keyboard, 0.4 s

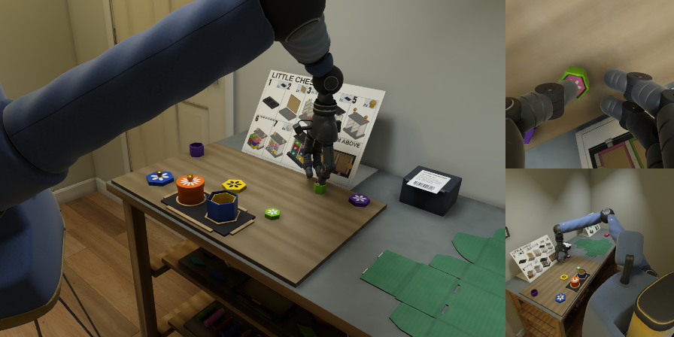R 191 486 1006, 0 100 0, -27 -1 96, 24, tips 0 -23 176, 15 23 178, -15 23 178. Base. Camera 545, 1 42 91, 100 -2 0

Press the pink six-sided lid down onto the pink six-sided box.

> a1 r1 w2
